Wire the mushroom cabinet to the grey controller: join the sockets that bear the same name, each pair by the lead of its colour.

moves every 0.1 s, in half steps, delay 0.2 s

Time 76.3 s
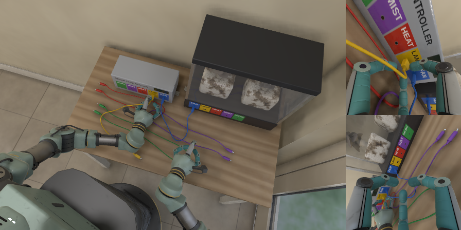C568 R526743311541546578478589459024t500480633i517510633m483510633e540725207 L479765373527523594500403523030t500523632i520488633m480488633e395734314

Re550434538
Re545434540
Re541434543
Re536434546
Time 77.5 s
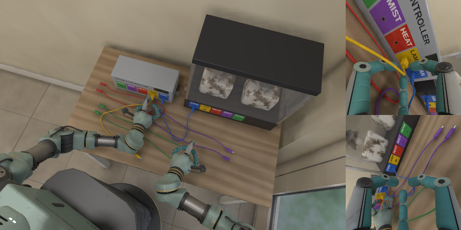C568 R522744310541553574474585453024t500480633i517510633m483510633e554700228 L478763369527523593500403524030t500523632i520488633m480488633e393735312

R375530496440516529500e421528618 L466416402483500504500
R367534497435516531500e413512630 L443414414480506507500
R363534495432516532500 L418422439479512509500
R365534496430516532500 L389442482482518513500
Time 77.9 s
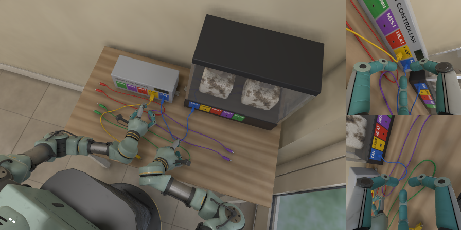C568 R500751310535582546456557431024t500480633i517510633m483510633e542705245 L471749352528533590504406534030t500523632i520488633m480488633e387738308

R365534494431518530500 L374462517487524512500
R376532494436516527500 L370476539489524511500
R389528494443516526500 L379484544491524512500
R415522494456512520500 L404486534492520510500
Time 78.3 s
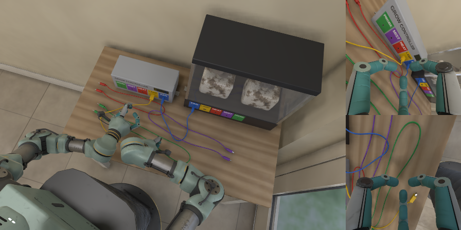C568 R481757308524596513443525421024t500480633i517510633m483510633e527702265 L454744353535542584514409540030t500523632i520488633m480488633e365732313

R438516494468508516500e446510529 L431488523495514507500
R468508494482504508500 L463492512497508503500
R487502495492502505500 L484494503
hold
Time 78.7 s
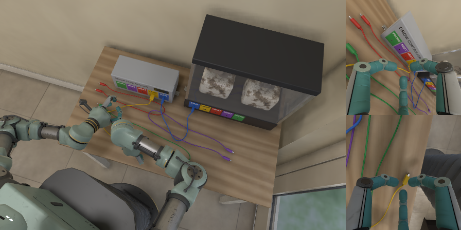C568 R468760307514598490437501422024t500480633i517510633m483510633e517702272 L440743359541547578522411541030t500523632i520488633m480488633e347720319

hold
L501498498
hold
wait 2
R501498496
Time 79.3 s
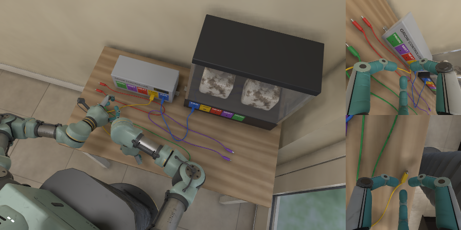C568 R468760307514599490437501422024t500480633i517510633m483510633e517702272 L440743359541547578522412541030t500523632i520488633m480488633e346719319

R504498495 L503496497
hold
hold
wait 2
R497516490500494500500
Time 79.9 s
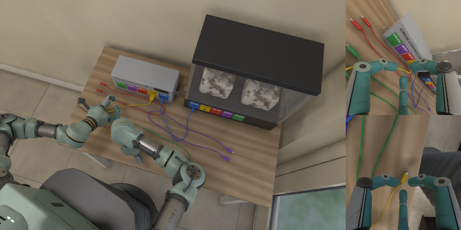C568 R468761307514599490437501422024t500480633i517510633m483510633e517702272 L440742359541547578522412541030t500523632i520488633m480488633e347719319

R494536483500486500500
R492556476500482500500
R496564477500482500500
R498556482
R502546488e486544474
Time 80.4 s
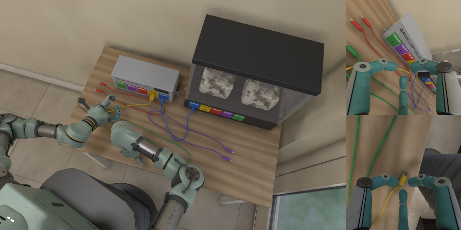C568 R468767305514598490443500418024t500480633i517510633m483510633e515708269 L440742359541547578522412541030t500523632i520488633m480488633e347719319

R502526494
hold
hold
hold
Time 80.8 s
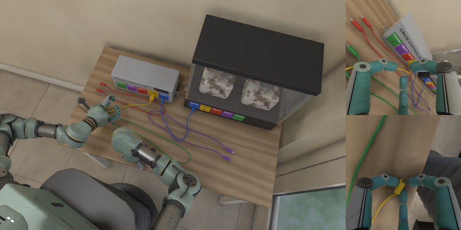C568 R468774303515598491446500416024t500480633i517510633m483510632e514714265 L440742359541547578522412541030t500523632i520488633m480488633e347719319

Rt500505500i496498500m503498501 Lt500495500i496502500m504502500
Rm504498501
Rt500505500i495498500 Lt500499500i499501500m501501500
Rt500500499i495497500m500500501 Lt500497498i496503497m504503497
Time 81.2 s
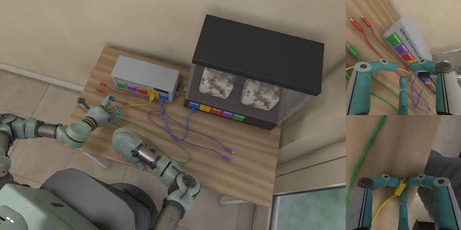C568 R468774304515599491446500416018t500484633i515509633m485509632e514714265 L440742359541547578522412541024t500520632i518490633m482490633e347719319

Rt500499499m499500500 Lt500500499i498501499m502501499
Rt500502498i498498498m503498498 Lt500497498i494503497m505503497
Rt500507497i496497496m507496496 Lt500495498i492504496m508504496
Rt500509496i493496494m510494494 Lt500500501i500500501m500500501
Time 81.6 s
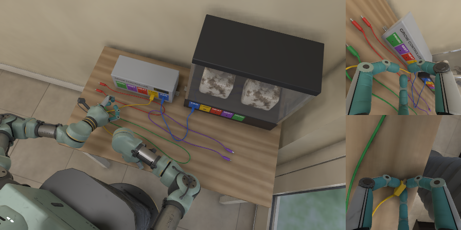C568 R468774303515598491446500416014t500484632i511507632m487508632e514714265 L440742359541547578522412541016t500517631i513492630m486492630e347719319

Rm508494495 Lt500502502i504498503m497498503
Ri493494495m506493495
Rt500508496m504492496 Lt500501501
hold
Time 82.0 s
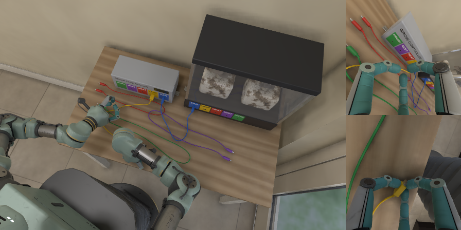C568 R468774303515598491446500416010t500485632i510507631m491509631e514714265 L440742359541547578522412541018t500518632i514492632m486492632e347719319

Rt500508495m504491496
Ri494493494m504491495
R501496498
R501480498m504490495
R501458498
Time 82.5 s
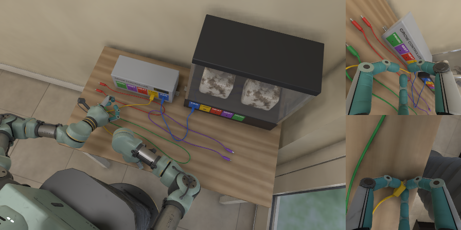C568 R468774303515598491446500416010t500485633i510507631m491508631e514714265 L440742359541547578522412541019t500518632i515491632m485491632e347719319

R501424498
R498398499504498501500t500509494i496494496m503490495
R496384511516488504500e530430528
R492390527531474508500 L500498496500502500500
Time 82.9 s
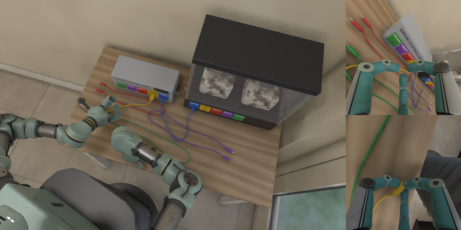C568 R468767304515599491446500416009t500484633i508506630m492508631e517706269 L440742359541547578522412541019t500518632i515491632m485491632e347719319

R487424546553458513500 L493502489500506494500
R483462562568446517500i497494497m502490495 L486506482499514487500
R482494570578440519500 L475510469498524476500
R483504573582440516500e504624382 L467514462497534467500
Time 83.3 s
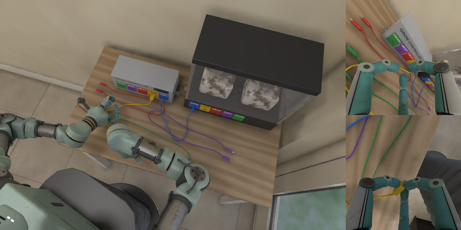C568 R465751311507598518463519409009t500484633i508506630m491508631e521706267 L440743358545546577520411541019t500518632i515491632m485491632e344717319

R488506566578448508500t500510493i498494497m501489495 L463516456499538463500
R489504558570458503500e512562412 L464518454499538463500
R490504550563466498500e509548426 L466518455498538465500e426458457
R489506545559470497500e509536437 L471516453497538467500e438478444
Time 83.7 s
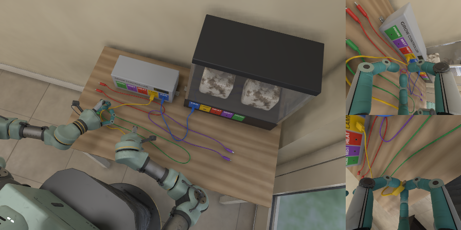C568 R462751323491584553485551415009t500484633i508506630m491507631e522723250 L435745353563537568512409539019t500518632i515491632m485491632e328707315

R489510551566470495500i499494498 L482508434497538469500
R487510557573468493500 L496498413497536469500
R486510559576468492500 L527492412498528478500e490534452
R487510553569470492500 L556492431
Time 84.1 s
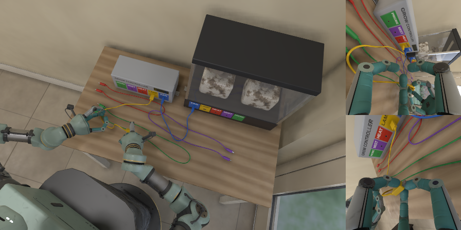C568 R460752332481562576499577437009t500484633i508506631m491507631e523728240 L431747344582524552502408539019t500518632i515491632m485491632e319704306

R489510541556474493500 L567496465500506494500
R491508529541480494500t500511493i500494498m501490496 L562504495
R494504515525488497500 L540506508
R496502505
